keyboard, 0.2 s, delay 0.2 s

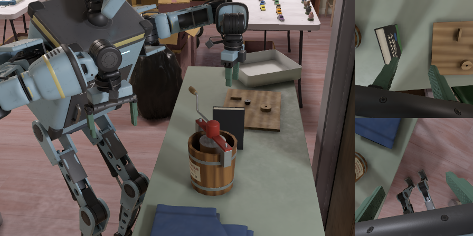R -194 595 1023, 0 100 0, -87 0 -49, 110. L 177 652 1436, 1 100 -1, 47 0 88, 55. Base. Camera 902, -2 49 87, 100 3 0

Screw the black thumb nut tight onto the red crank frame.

L> d15 f22 w39 q5
